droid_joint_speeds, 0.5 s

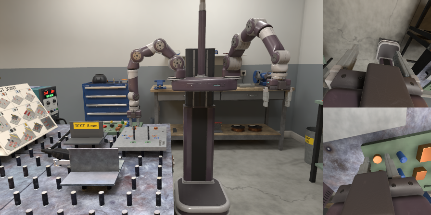R joints 84 44 56 80 -41 0 -44, 90 -486 43, 0 -1 -100, 0 -100 1, 40. L joints 12 38 16 82 0 44 -12, 510 283 279, 0 0 -100, 0 -100 0, 94. Torso joints 812. Base. Camera 1580 -249 481, -98 -3 -19, -3 100 -2

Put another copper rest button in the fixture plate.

[0.00, -0.02, 0.10, -0.09, 0.01, 0.01, 0.01, 0.87, 0.00, 0.00, 0.00, 0.00, 0.00, 0.00, 0.00, 0.00, 0.000, 0.000, 0.000, 0.000]
